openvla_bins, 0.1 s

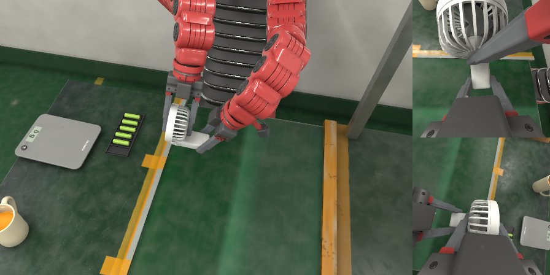R -71 -22 871, -19 85 49, -98 -18 -7, 48. L -9 9 920, -49 39 78, 14 -85 51, 41. Camera 1652, 0 -60 -80

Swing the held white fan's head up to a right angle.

128 128 128 128 128 128 122 128 128 128 129 128 128 99
